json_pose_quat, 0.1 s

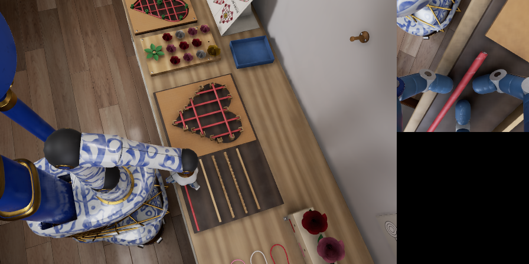R 330 -73 12, -1 0 -100, 100 0 -1, 26, tips 0 -21 133, 18 11 133, -18 10 133. Base. Camera 258 -270 1092, 15 31 -94, 95 -29 6
{"arm": {"position": [0.330, -0.073, 0.012], "rotation": [0.002, -0.707, -0.707, 0.004], "gripper": 0.026, "thumb": [0.000, -0.021, 0.133], "index": [0.018, 0.011, 0.133], "middle": [-0.018, 0.010, 0.133]}, "base": [0.000, 0.000, 0.000]}

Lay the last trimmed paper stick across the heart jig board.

{"arm": {"gripper": 0.019, "thumb": [0.000, -0.015, 0.133], "index": [0.014, 0.008, 0.133], "middle": [-0.014, 0.007, 0.133]}}
